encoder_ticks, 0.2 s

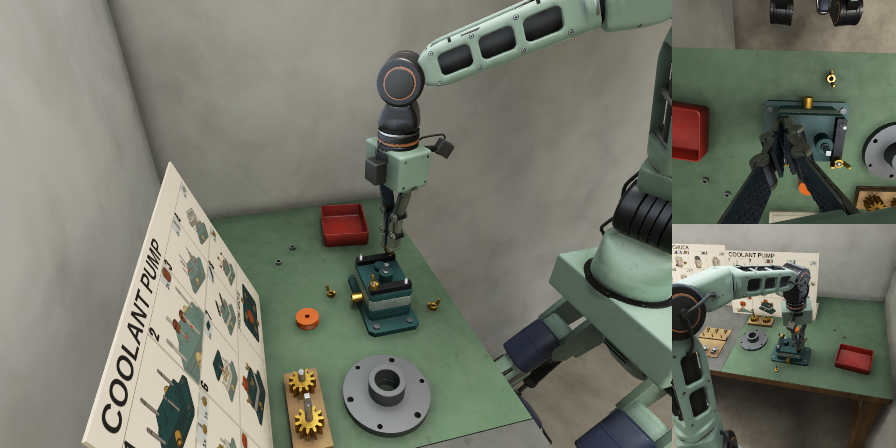R joints -22 18 -45 102 14 66 136, 460 -123 110, 0 0 -100, -28 96 0, 2. Torso joints 243. Base. Camera 687 426 522, -19 -82 -54, -97 23 -2
1801,2251,1531,3209,2204,2797,3594,2,243,0,0,2048

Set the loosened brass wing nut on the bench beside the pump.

1846,2234,1591,3207,2178,2797,3310,0,243,0,0,2048
